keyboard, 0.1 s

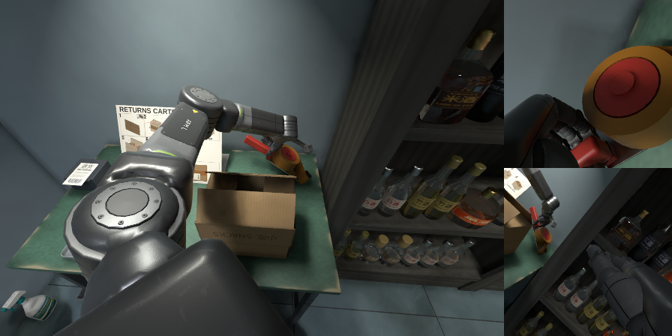R 447 284 -74, -5 94 34, -16 -34 93, 28, tips 55 104 74, 26 141 101, 4 153 102, -18 145 97, -39 121 88. L 65 599 669, -45 89 5, -31 -11 -94, 16, tips 17 -30 124, 24 -62 126, 4 -60 125, -13 -60 121, -28 -59 109. Base. Head 52 46. Camera 1463, 0 72 70, 100 0 0

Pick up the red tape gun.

R> x1 L> r9 w3 i2 e2 j3 x15 index 1 1 -1 little 1 0 1
